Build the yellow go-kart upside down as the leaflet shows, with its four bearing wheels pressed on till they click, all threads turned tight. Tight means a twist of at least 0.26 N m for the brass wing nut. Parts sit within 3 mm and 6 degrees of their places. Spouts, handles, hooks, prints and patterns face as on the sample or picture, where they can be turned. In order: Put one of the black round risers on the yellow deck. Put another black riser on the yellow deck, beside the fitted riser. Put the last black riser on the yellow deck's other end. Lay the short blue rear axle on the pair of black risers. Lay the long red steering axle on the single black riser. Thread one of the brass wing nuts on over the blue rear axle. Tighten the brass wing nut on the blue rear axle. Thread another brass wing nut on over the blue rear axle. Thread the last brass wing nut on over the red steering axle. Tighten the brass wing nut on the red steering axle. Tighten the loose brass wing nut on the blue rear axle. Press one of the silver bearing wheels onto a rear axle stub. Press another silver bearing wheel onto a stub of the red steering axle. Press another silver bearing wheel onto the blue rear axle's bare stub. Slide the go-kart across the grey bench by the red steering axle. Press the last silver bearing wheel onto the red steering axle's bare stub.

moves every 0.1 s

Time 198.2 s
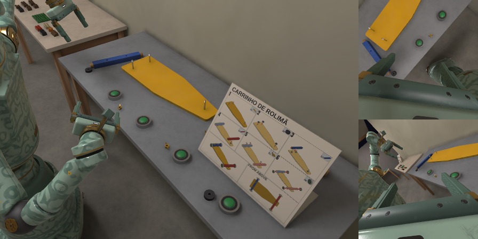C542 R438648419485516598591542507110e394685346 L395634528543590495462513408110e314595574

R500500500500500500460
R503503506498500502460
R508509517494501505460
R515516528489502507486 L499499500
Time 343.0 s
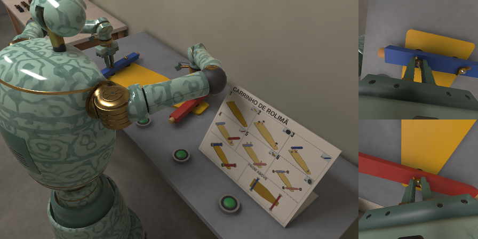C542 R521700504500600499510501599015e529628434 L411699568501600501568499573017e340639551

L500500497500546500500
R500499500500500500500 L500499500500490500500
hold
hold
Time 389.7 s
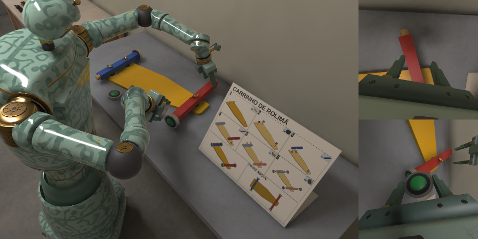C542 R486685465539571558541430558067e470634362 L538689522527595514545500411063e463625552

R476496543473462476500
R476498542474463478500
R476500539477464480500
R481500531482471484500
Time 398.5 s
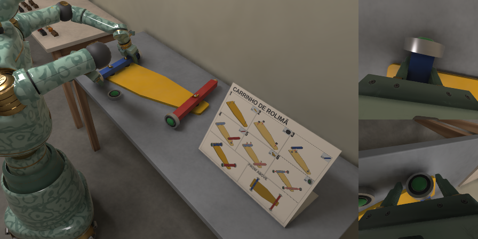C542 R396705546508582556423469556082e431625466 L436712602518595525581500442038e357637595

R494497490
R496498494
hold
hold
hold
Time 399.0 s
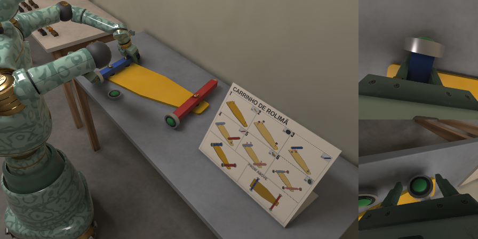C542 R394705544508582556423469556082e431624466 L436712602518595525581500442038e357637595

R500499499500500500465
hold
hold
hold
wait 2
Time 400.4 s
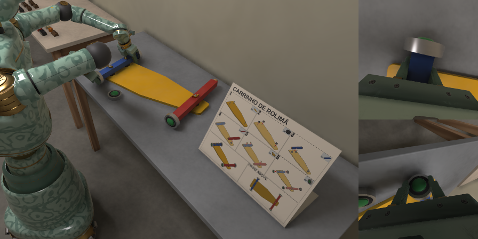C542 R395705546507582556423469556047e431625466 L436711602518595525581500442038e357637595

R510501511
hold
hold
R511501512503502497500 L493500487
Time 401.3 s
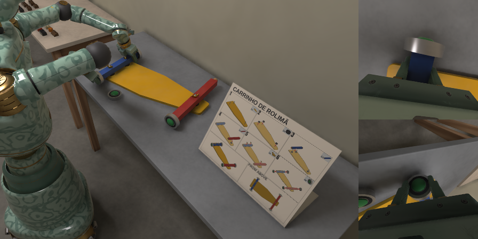C542 R395705546507582556423469555047e431625466 L436711602519595526581500442038e357636595

R510500510502502498500 L495502489
R508500506 L497502492
R505500503502501499500 L499501495
R502500500501501499500 L500499497500500500500
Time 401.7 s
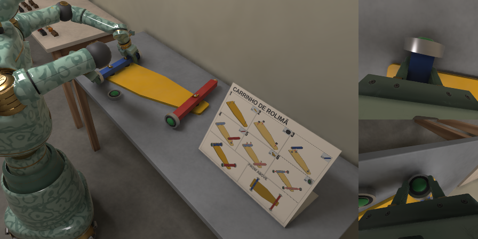C542 R395705546507583556423469556047e431624466 L436712602518595525581500442038e357637595

R501499499500501500500 L501499498
R499499498500500500500
R499499497 L501499499
hold
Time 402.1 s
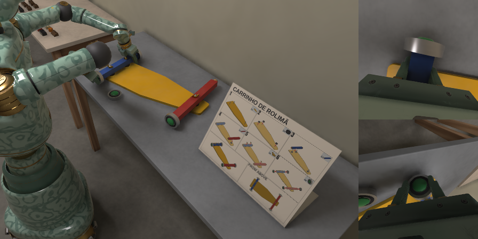C542 R395705545507583556423469556047e431624466 L436712602518595525581500442038e357637595

R500499499
hold
R499499500500500500535
hold
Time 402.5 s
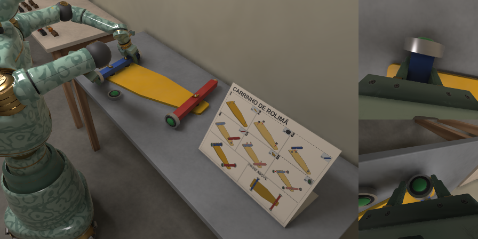C542 R395705545507583556423469556078e431624466 L436712602518595525581500442038e357637595

hold
R500500499
R501500500
R503501504
R506502508
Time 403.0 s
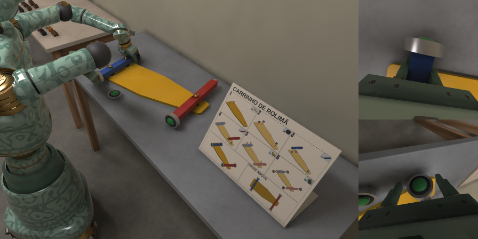C542 R396705546507583556423469556082e431624466 L436712602518595525581500442038e357637595

R506502509
R505501507
R502501504
hold
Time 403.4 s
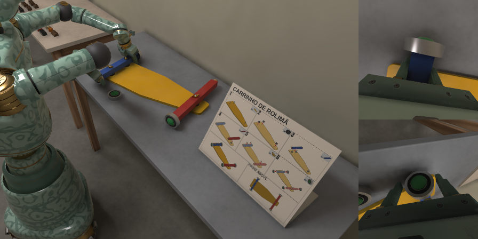C542 R398706549507583556423469556082e431625467 L436712602518595525581500442038e357637595

hold
R500499499
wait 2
R500500499501500500460
R500500499501500500460
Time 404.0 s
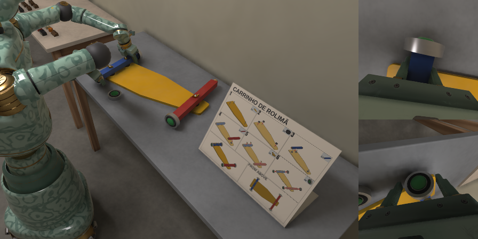C542 R398706549507582556423469556071e431626466 L436712602518595525581500442038e357637595

R500499500500500500460
R500500499499501500490
R500500499500501500490
R500500499500501500490 L500499499
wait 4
L501499500
R499500498
hold
hold
hold
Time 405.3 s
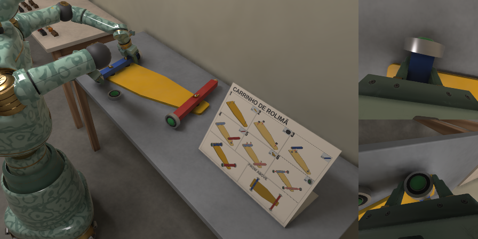C542 R398706549507582557423468556067e431626466 L436712602518595525581500442038e358637595

R499500499499501500529 L500499500500500500525
L500499499
R500499500500500499500
hold
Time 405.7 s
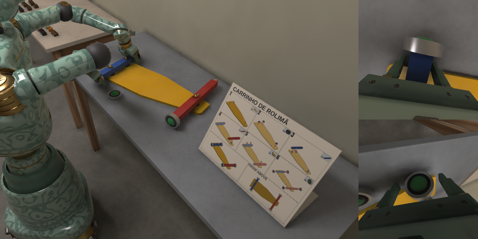C542 R398706549508583556423469556096e430625467 L436712602518595525581500442063e358637595

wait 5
L499500500
hold
hold
hold
R502488497 L499493500500500500534
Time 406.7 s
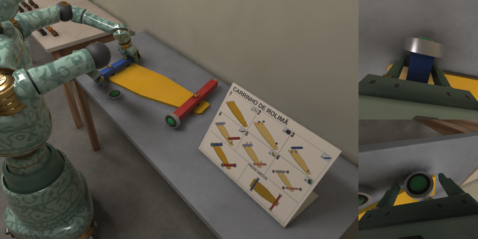C542 R398706549508582556423469556096e430625467 L436712602518595525581500442063e358637595

R504476494 L499487500
R504468493 L500483500
R505466493500502501500 L500483501
R514466490501509505500 L501483501
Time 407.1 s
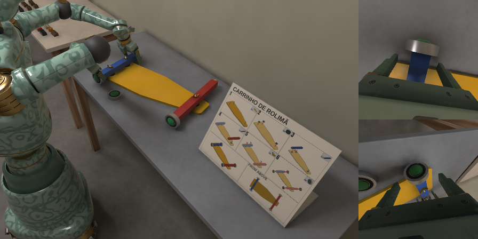C542 R400694546508582556424469557096e432616462 L436706602518595525581500442097e357634595

R526470483501518508500 L500483499500501500500
R537482475501526512500 L503481494501503499500
R544494470502532515500 L505480489502505499500
R547501469503535516500 L509483483503508498500
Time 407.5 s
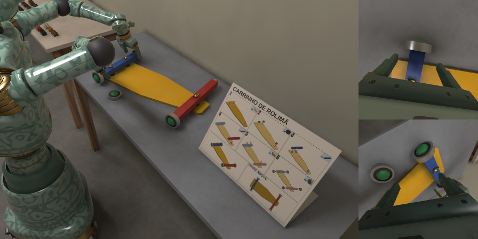C542 R412685538513583554449459575096e440614448 L437699601520595525580500439097e356630595

R547502469503535515500 L512488478503511496500
R547502468503534515500 L513492474503512495500
R546502468504534515500 L513494473504513495500e505496497
R547502468505535514500 L514496472504513495500e507496496
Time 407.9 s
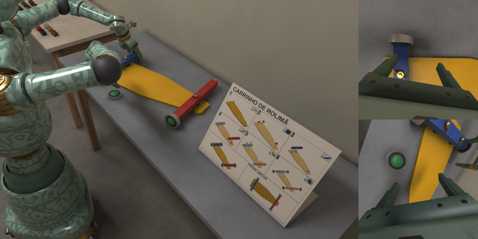C542 R435687523521585549511448585096e447620431 L443694590530592526567499425097e358628594

R547501469505535513500 L515497473503514495500
R547501469506535513500 L514497473503514494500
R547501468506535513500 L514496472503514494500
R546502468506535513500 L514496471502514494500
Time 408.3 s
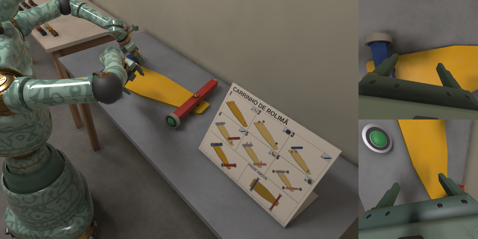C542 R455687509528586543561449561096e449625415 L449693578543587523550499413097e361628593

R546501468507535513500 L514496472502514494500
R546501469508535512500 L514497473502514494500
R547501468508535511500 L514496471502515494500
R547501468508535510500 L514496471502515494500
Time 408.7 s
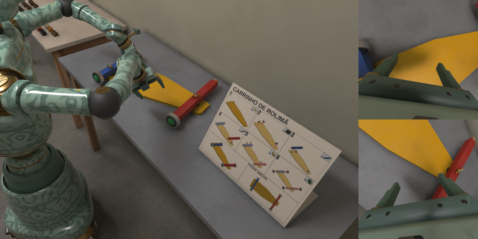C542 R476688495533587536591460514096e448630404 L456691566554583515530498405097e364630591

R546502468508535510500 L514496471501515493500
R545501469509535510500 L513496471501515493500e507502495
R546501468509535509500 L513496472501515494500
R546501468510535509500 L513495472501514494500
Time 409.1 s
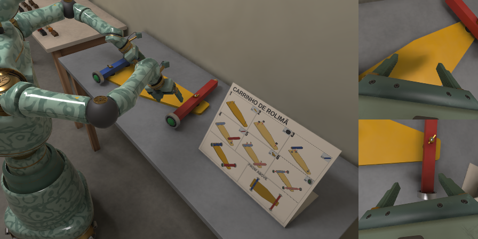C542 R496689481537588529589476461096e447633399 L462690554564577504508499400097e367631589

R546501468510535508500 L512496474501513494500
R544501469509534507500 L510497478500512495500
R541500472509532507500 L508497481500510495500
R532500478507525505500 L505497486500507496500
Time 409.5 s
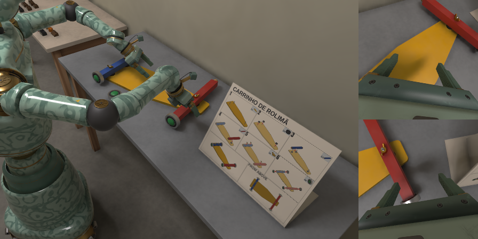C542 R515690468539589522559494419096e448636400 L467689544569572493490500401097e370633587

R522500484505518503500 L503498490500505498500
R511499493502509501500 L501499495500503499500
hold
R500498500500500499500
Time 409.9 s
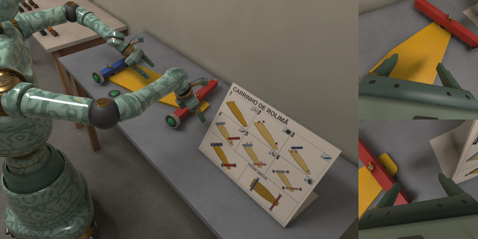C542 R521690463539590520545500411096e448637402 L468688541570570490485500401097e370634586

R499499500
L500499499
hold
B498497504
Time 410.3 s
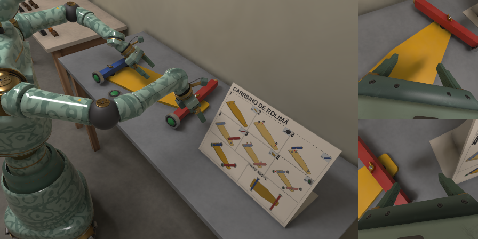C542 R521690463540590520545500411096e448637402 L468688541570570490485500401097e371634586

B494491510
B489484518
B485477524
L499499499 B482472530
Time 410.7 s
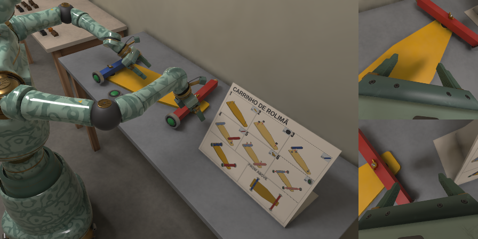C542 R520690466539590521549500413096e450637400 L463688540571570493490500401097e363634581

B479467536
B476462541
B474459545
B473456547
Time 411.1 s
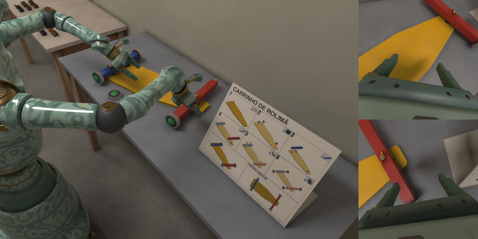C542 R516690470536590526559500419096e454637397 L450688538571570502502500400097e347634566

B472455549
B472455549
B472455548
B473457546
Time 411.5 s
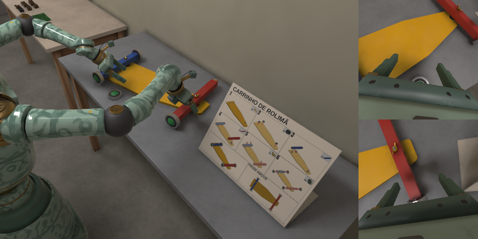C542 R510690475532590531570500429096e460637394 L436688532570570512516500401097e329634545

B474460544
B477464540
B480468535
B483473529
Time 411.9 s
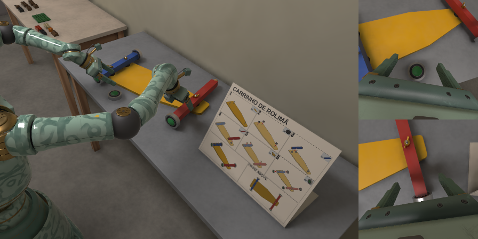C542 R505690479528589535578500438096e465637392 L424688526568570520528500404097e317634526

B486479522
B490486515
B495493508
hold
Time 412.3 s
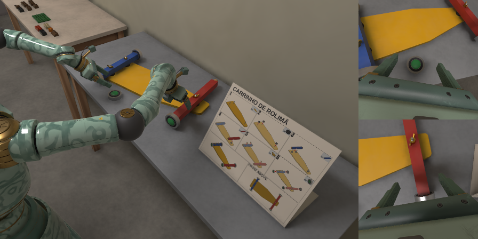C542 R503690479526589536581500442096e467637391 L420688523567570524533501406097e312634518

hold
hold
hold
R501508498500500500466 L504511500
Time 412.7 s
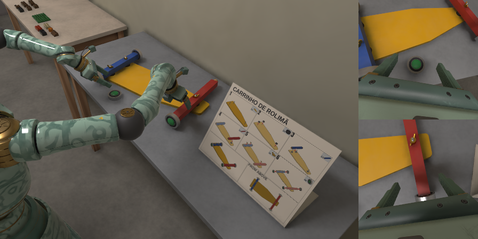C542 R503690480526590536581500442096e467637391 L420688523567570524533500406097e312634518

R503518498 L508525501
R503523498 L510533501
R502521498 L510533501
R501518499 L507529500
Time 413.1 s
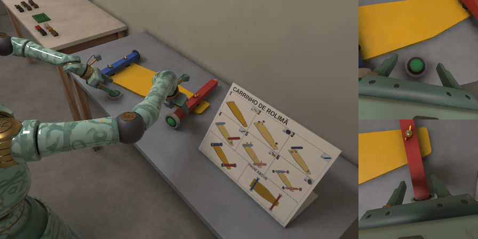C542 R504699479526590536581500442062e466641391 L424701524567571524533500406097e317643516

R500515500 L503524500
R499513499 L500519500
R499510499 L500514499
R499506499 L500507499
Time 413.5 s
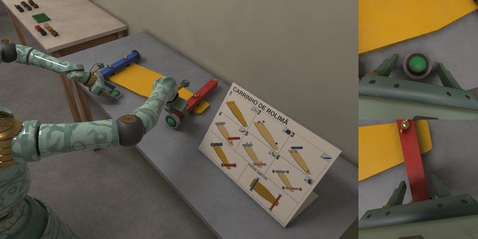C542 R504705479526590536581500442062e466644392 L425710524567571524533500406097e319649514

hold
R500499500
hold
R500499500500500500460 L499499500500500500460
R500499500500500500460 L499499500500500500460
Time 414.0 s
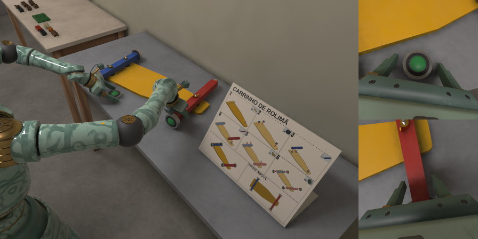C542 R504706479526590536581500442062e466645392 L425711524567570524533500406088e319649514

R499499500500500499460 L499499500500501500460
R500499499500500499463 L500500499500500500490
L500500500500500500490e501497500
L500499499500500500490
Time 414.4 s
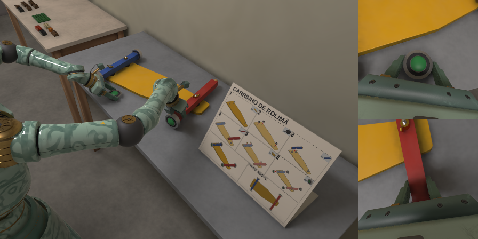C542 R504706479526590536582500442037e466645392 L425711524567570524533501405068e319649514

hold
hold
hold
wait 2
L499490500
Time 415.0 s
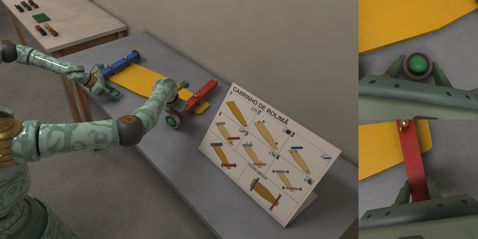C542 R504706479526590536582500442037e466645392 L425711524567571524533501406068e319648514

L499480500
L500472500
L500470499
L500467499
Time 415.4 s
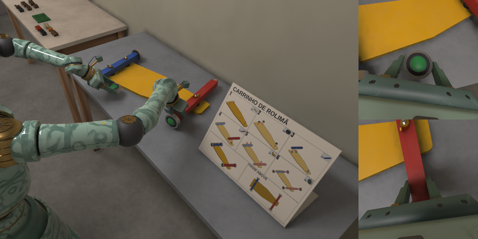C542 R504706479526590536582500442037e466645392 L425699524567571524533501406068e318642515

L500465499e497478503
L500470500e498480502
L499479500e498486502
L500489500
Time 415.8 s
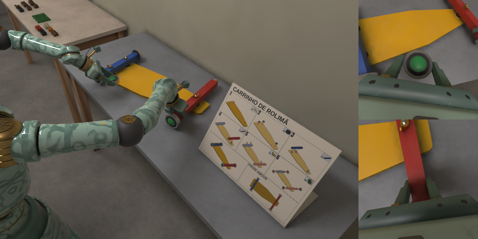C542 R504706479526590536582500442037e466645392 L425689524567571524533500406068e317635516

hold
hold
hold
R489499494500503500500 L499499499
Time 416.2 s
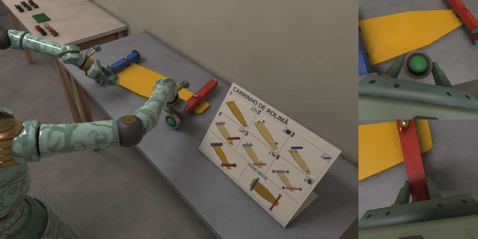C542 R504706479526590536581499442037e466645392 L425688524567571524533500406068e317634516

R479499489500505500500
R473499486500506500500
R471499487500506500500
R471499487500506500500
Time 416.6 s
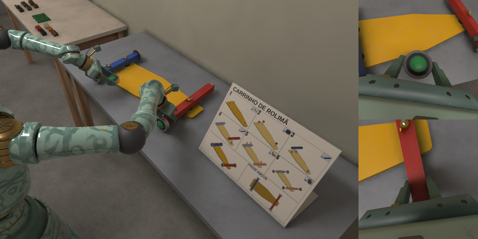C542 R493706473531589533575499434037e468644385 L425688524567571524533500406068e317634517

R471499487500506501500
R471499486500506501500
R471499486500506501500
R471499487500506501500
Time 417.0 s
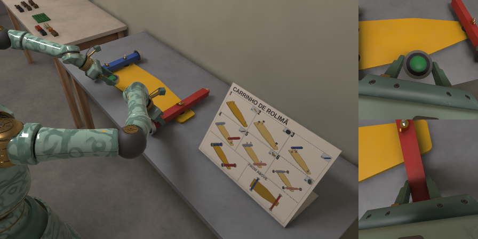C542 R481706467535589531568499427037e469643380 L425688524567571524533500406068e317634517

R471499487500506502500
R470499487499506502500
R470499487499507502500
R471499486500507502500
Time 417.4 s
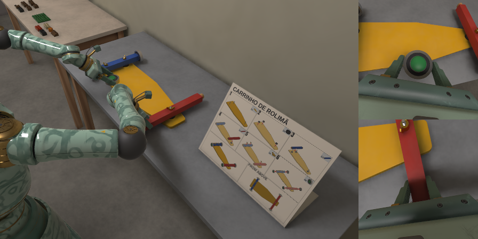C542 R469705462538588527561499421037e469643379 L425688524567571524533500406068e317634517

R472499486500507502500
R474499488500506502500
R478499491500505502500
R487499495500503502500
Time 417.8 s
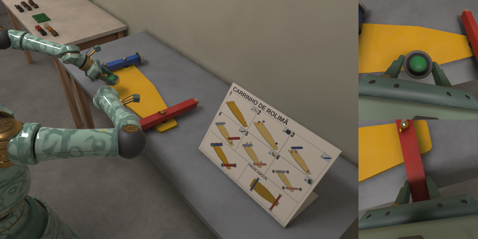C542 R459705458540588525554499416037e469644380 L425688524567571524533500406068e317634517

R495499498
hold
hold
R498499499500501502525
hold
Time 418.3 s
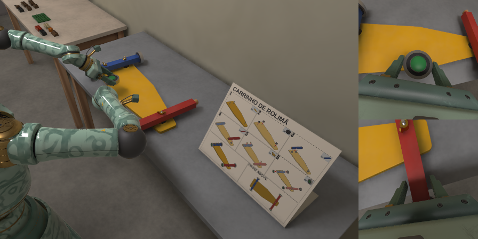C542 R458705458539589524554499416062e469644381 L425688524567571524533501406068e317634517

R499499499
hold
hold
hold
R500487500 L491498502493498497500
